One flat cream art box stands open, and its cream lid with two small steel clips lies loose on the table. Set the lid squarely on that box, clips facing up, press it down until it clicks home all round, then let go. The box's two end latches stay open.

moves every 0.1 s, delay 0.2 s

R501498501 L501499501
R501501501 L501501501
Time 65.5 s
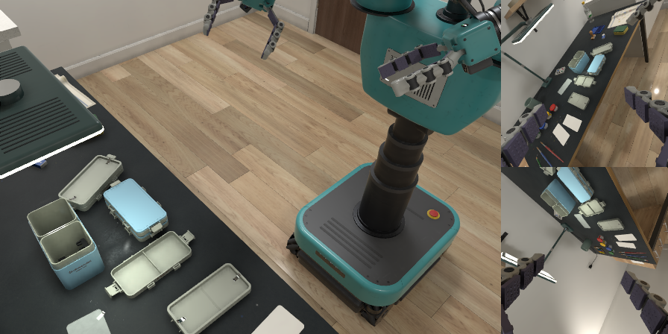C545 R493603442465550421593531479116e562494516 L557594396413550494513535593116e643488452

R501506501e499509499 L501506501e499508498
R501515500e499517499 L501514500e500517499
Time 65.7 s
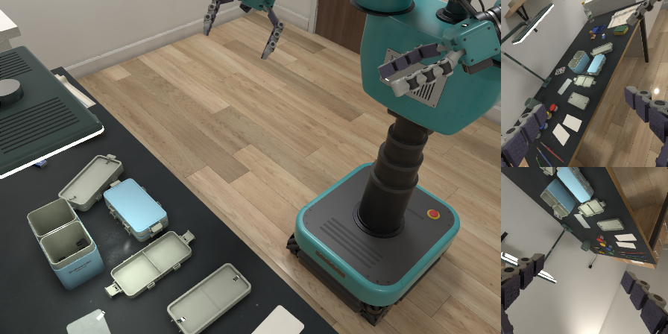C545 R493603442465550421593531479116e562494516 L557595396413550494513535593116e643488451

R500523500e498525499 L501523500e498525497
R501529501e493530496 L501530500e495528491
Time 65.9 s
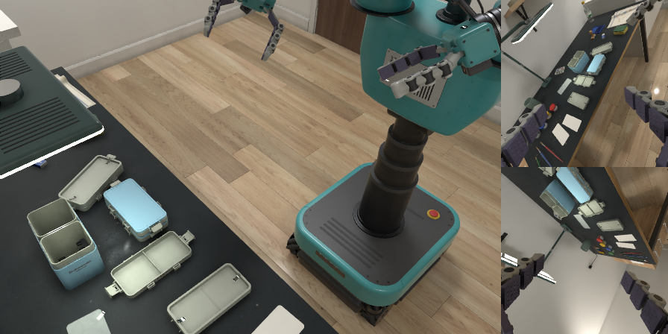C545 R493605442465550421593531479116e562496515 L557597396414550494513535593116e643491451

R501530501e493530497 L501531501e494529491
R500529501e494529497 L501529501e496528493
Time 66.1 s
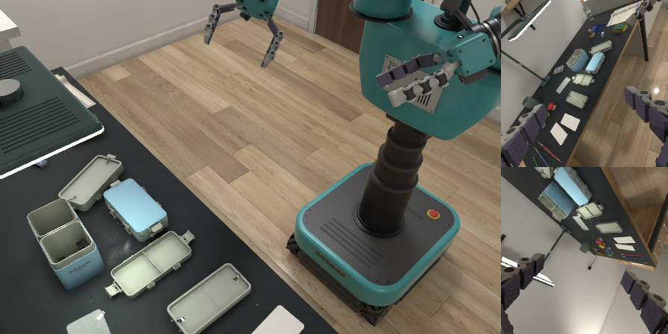C545 R493610442465550421593531479116e561501515 L557602396413550494513535593116e643495450

R500525501e497527499 L501525501e498526498
R501524501e499526499 L501524501e499526499
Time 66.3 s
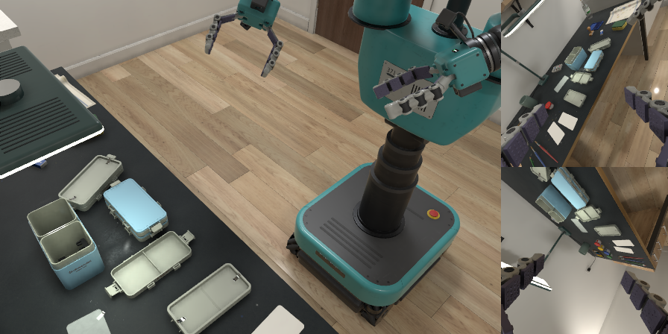C545 R493616442465550421593531479116e560506515 L557608396413550494513535593116e642500449

R501523501e500526500 L501523501e500526500
R501525500e499527499 L501524500e499527499
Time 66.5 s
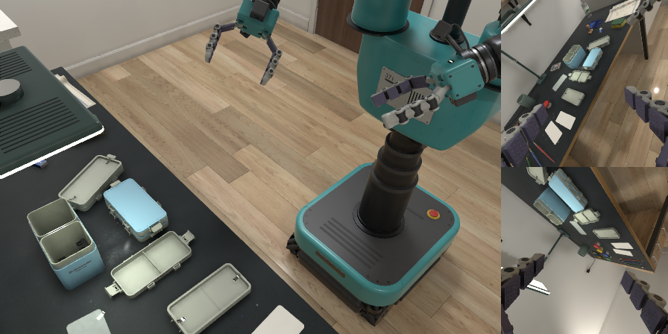C545 R493622442465550420593531479116e560510515 L557613396413550494513535593116e642505449

R501523500e502526501 L501523500e501526502
R501517500e507522503 L501517500e505524508
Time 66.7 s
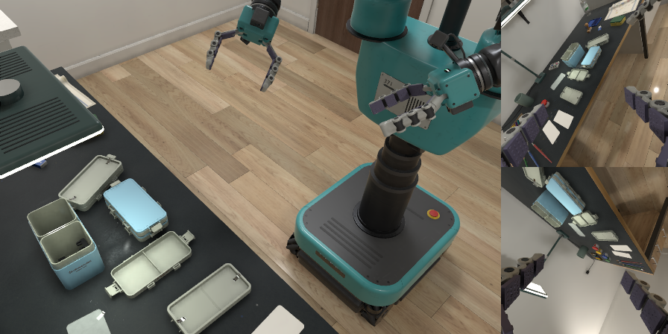C545 R493625442465550421593531479116e560515515 L557617396413550494513535593116e642509449

R501508501 L501509501e504515507
hold
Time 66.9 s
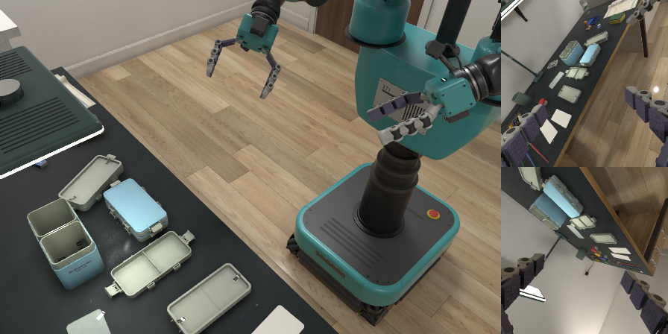C545 R493629442465550421593531479116e561519515 L557621396414550494513535593116e642514450

hold
hold
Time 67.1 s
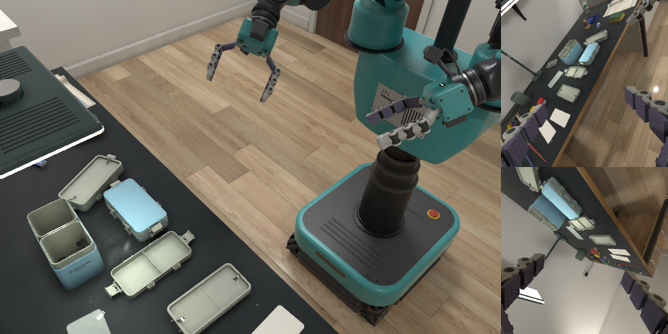C545 R493630442465550421593531479116e563520516 L557621396414550494513535593116e644515452

hold
hold
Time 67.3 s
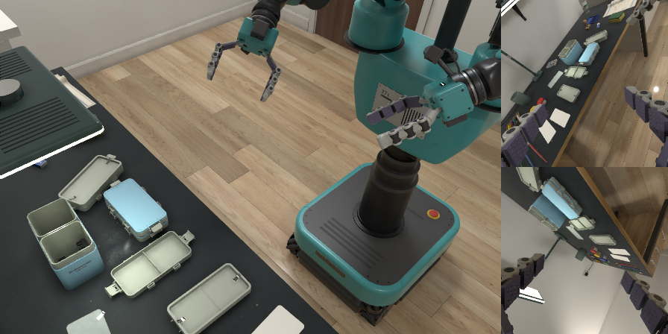C545 R493630442465550421593531479116e562520516 L557621396414550494513535593116e643515452

R501501492504497505484
R500503481508494511500
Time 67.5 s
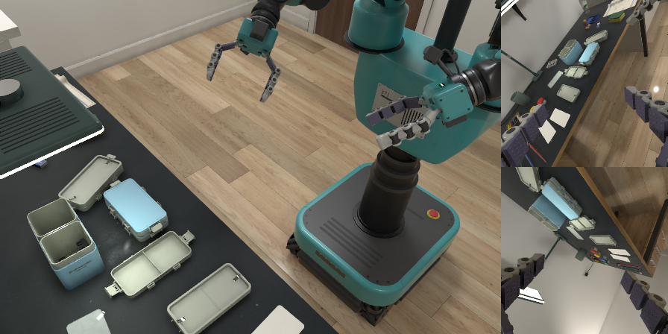C545 R493630442465550421593531479116e562520516 L557621396414550494513535593116e643515452

R498506468513490517500
R497508460517486521500
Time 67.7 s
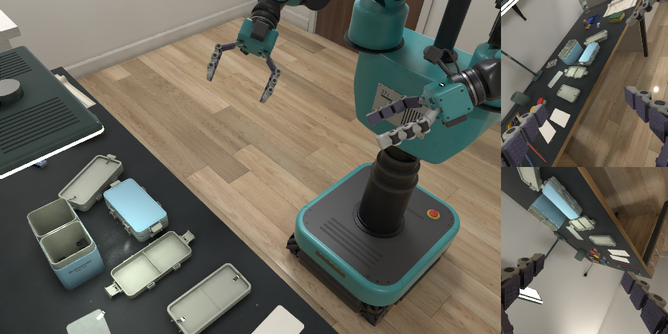C545 R493630440465551422592536483105e562521515 L557621397414550493513535593116e643515452

R496510451521482526500
R496511444524479529500
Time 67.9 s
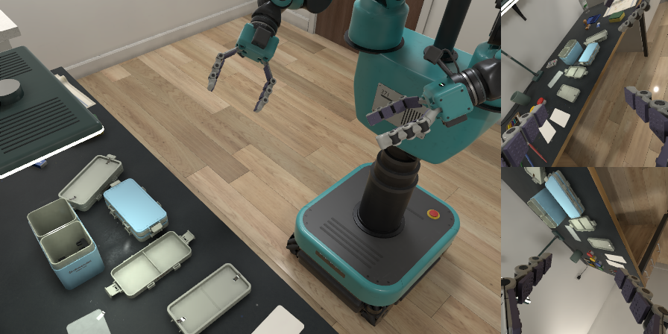C545 R492633431464555425586551497100e562521512 L557621396414550493513535593116e643515452

R496511439526477531500
R496512437527475531500
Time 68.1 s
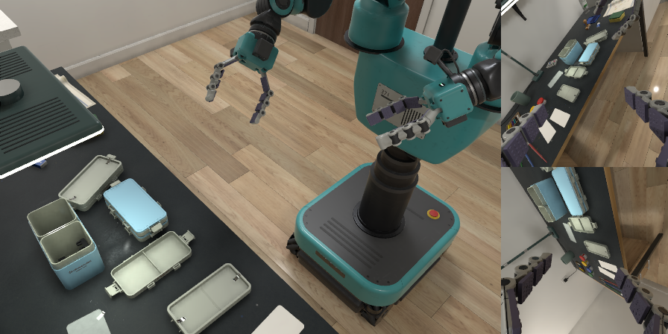C545 R491634424464559427578562511100e562523507 L557621396414550493513535593116e643515452

R496512437528473530500
R496512437528472528500
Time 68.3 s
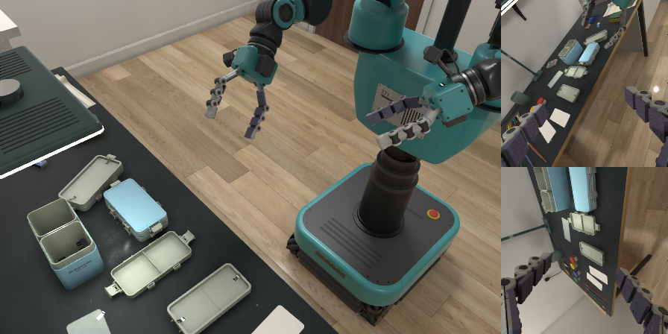C545 R490637413463563432562571533100e562525501 L557621396414550493513535593116e643515452

R496514438528472527500
R496517439528471526500
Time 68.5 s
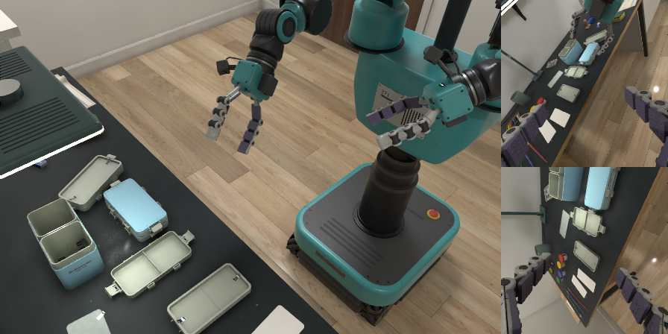C545 R489639402462568437542573554100e561527495 L557621396414550493513535593116e643515452

R496521441528470524500
R496525443528469523500
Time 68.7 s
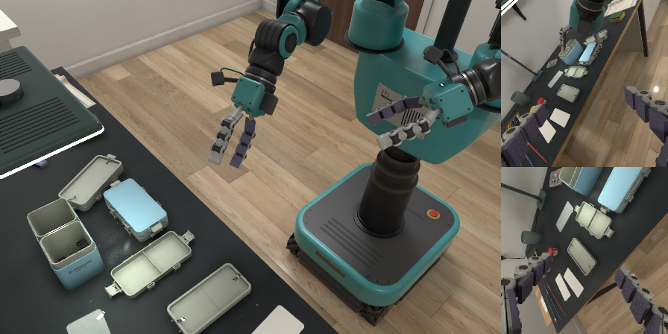C545 R488642391461572443520567572100e560532488 L557621396414550493513535593116e643515452

R496529445528468521500
R496533448527467520500
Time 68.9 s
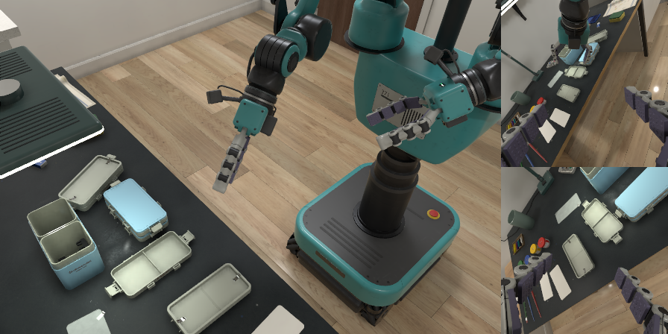C545 R488646380461577449497555584100e558537480 L557621396414550493513535593116e643515452

R496534453526468517500
R497534460523471515500
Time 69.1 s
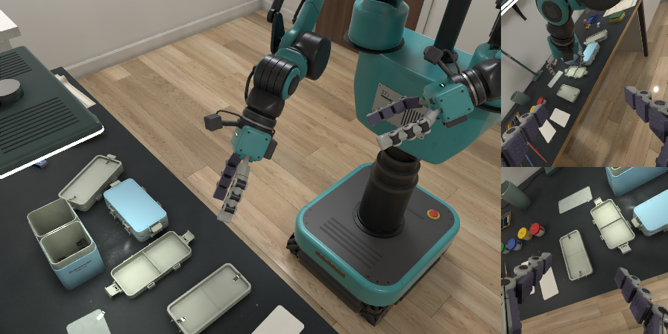C545 R487652371461580454474538589100e556545473 L557621396414550493513535593116e644515452

R498530469520475512500
R499526477516479510500
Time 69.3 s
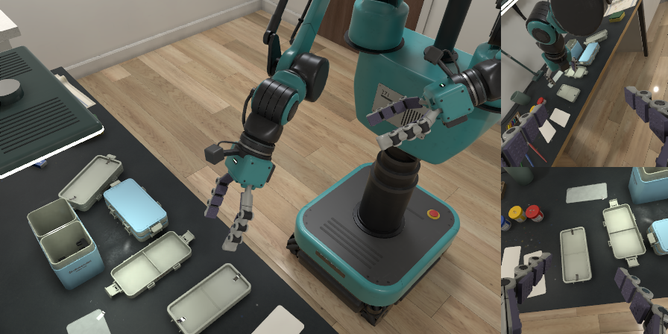C545 R486659363462583460454521587100e555553466 L557622396414550493513535593116e644515452

R499519484512484507500
R500513489508489504500
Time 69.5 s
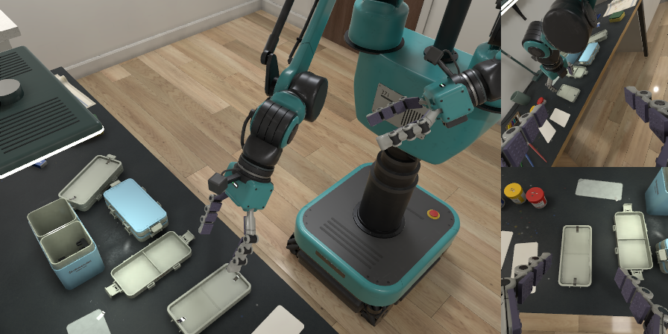C545 R486664358461585464442508581100e554560462 L557621396414550494513535593116e644515452

R499507495504494502500
R500502498
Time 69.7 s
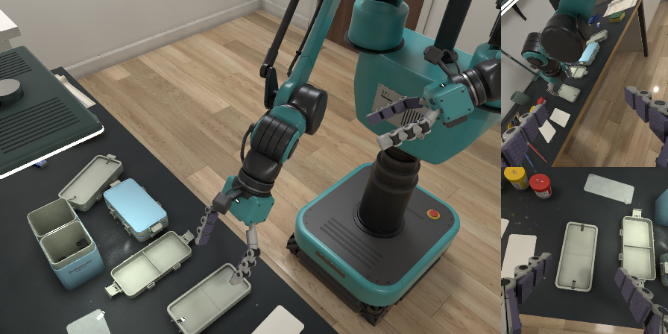C545 R486667356461586466436502577100e554564459 L557621396414550494513535593116e644515452

hold
hold
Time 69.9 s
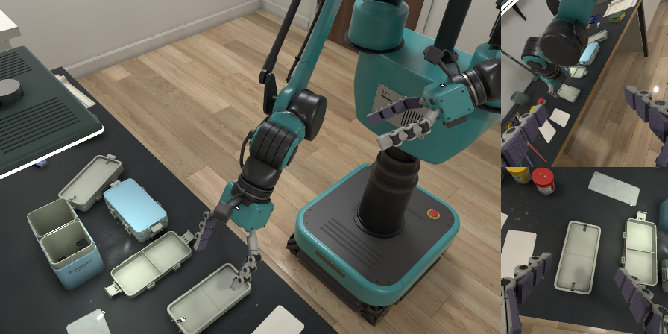C545 R486668355462586466434500575100e554566459 L557621396414550494513535593116e644515452

hold
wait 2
R500497502
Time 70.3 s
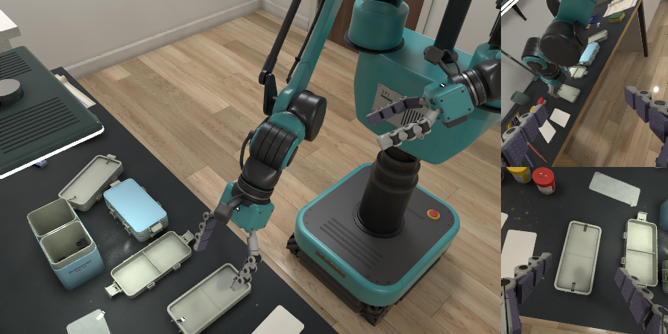C545 R486668355462586466434500575100e554566459 L557621396413550494513535593116e643515452

hold
R500497502
hold
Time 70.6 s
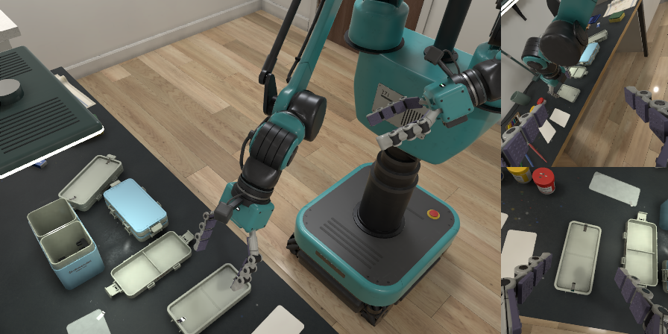C545 R486668355462586466434500575100e554566459 L557621396413550494513535593116e643515452

hold
R498503498500500500491
R496508494
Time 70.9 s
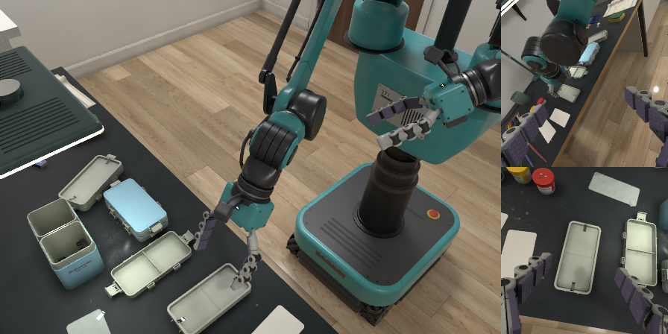C545 R486668355462586466434500575100e554565459 L557621396413550494513535593116e643515452

R494515489
R493520487
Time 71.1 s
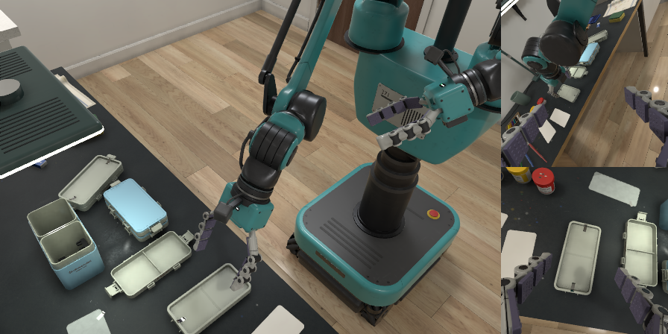C545 R485669354462586466434500575100e553567458 L557621396413550494513535593116e643515452

R493523488
R493523490
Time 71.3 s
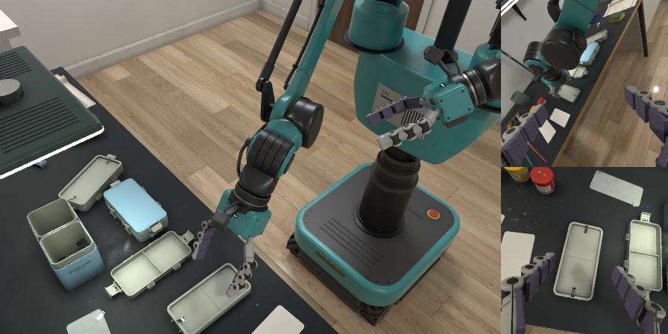C545 R484672352462586466434500575091e552572456 L557621396414550494513535593116e643515452

R495521493
R496517496
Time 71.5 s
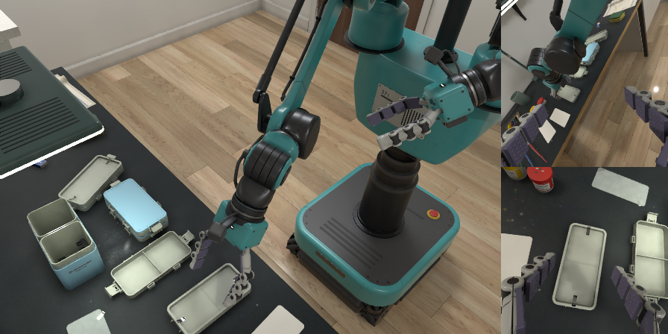C545 R483677350462586466434500575091e552577455 L557622396414550494513535593116e644515452

R498512498
R498507500
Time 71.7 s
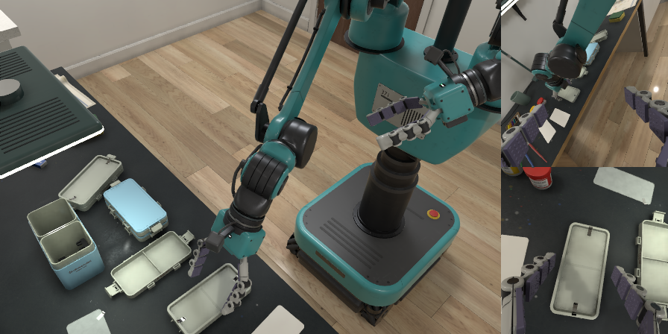C545 R482681349462586466434500575091e551582454 L557622396414550494513535593116e644515452

hold
hold
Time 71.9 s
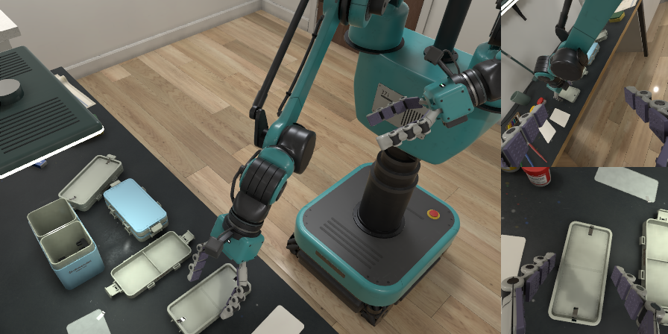C545 R481683348462586466434500575091e551583454 L557621396413550494513535593116e644515452

R500498501
R500498501500500500475
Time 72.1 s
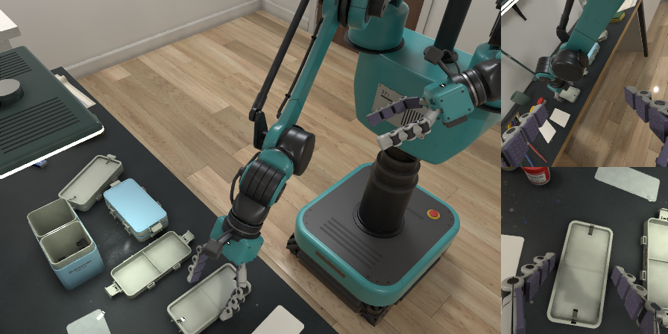C545 R481683348462586466434500575091e551584454 L557621396413550494513535593116e644515452

hold
hold
hold
